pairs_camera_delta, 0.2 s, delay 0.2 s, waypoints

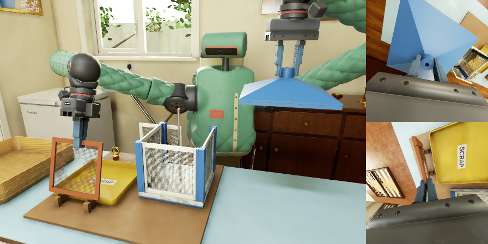R -290 59 696, -8 100 1, 28 1 96, 5. L 259 -127 621, 1 95 31, -100 0 5, 31. Camera 455, -1 -95 -30

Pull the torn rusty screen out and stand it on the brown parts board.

R: position x=+1 y=+9 z=+5 grip=-5 | L: position x=+1 y=-1 z=+0 rotation rx=-0.2 ry=-0.1 rz=+0.1 grip=-31
